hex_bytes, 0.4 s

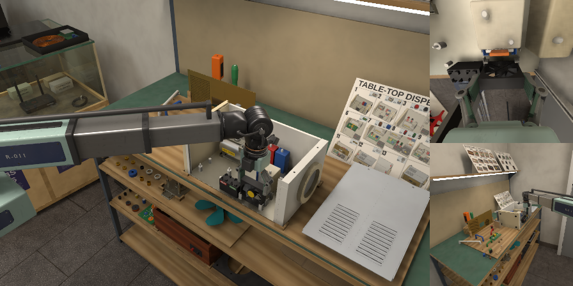R 101 741 772, 0 100 0, 77 0 -64, 79. Base. Camera 829, -1 60 80, 100 2 0

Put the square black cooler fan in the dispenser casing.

7FF80283C8008008004AC800800800
